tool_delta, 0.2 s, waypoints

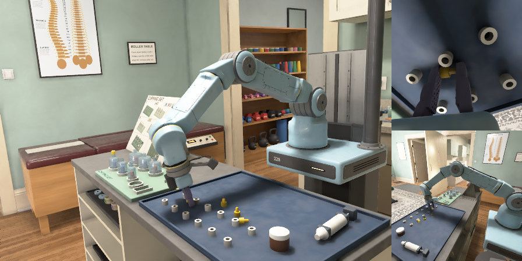R -35 350 818, 25 97 7, 27 0 -96, 22. Base. Camera 373, -1 18 98, 100 6 0

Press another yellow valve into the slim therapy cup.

R500500500500500500487 B500500500
